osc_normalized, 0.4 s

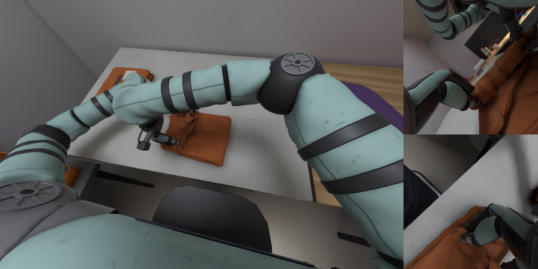R 318 160 847, 1 -67 -75, 6 75 -66, 2, tips 12 26 105, 18 40 105, 3 41 105. L 450 137 847, 1 -58 -81, 6 81 -58, 2, tips 13 -30 105, 18 -45 105, 4 -43 106. Base. Head 12 52. Camera 174 18 1268, 42 13 -90, 20 -98 -4

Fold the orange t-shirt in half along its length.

[0.001, 0.033, -0.009, 0.000, 0.000, 0.000, 1.00, 0.000, 0.000, 0.000, 0.000, 0.000, 0.000, 0.000, 0.000, 0.000, 0.001, 0.032, -0.007, 0.000, 0.000, 0.000, 1.00, 0.000, 0.000, 0.000, 0.000, 0.000, 0.000, 0.000, 0.000, 0.000, 0.000, 0.000, 0.000, 0.000, 0.000]
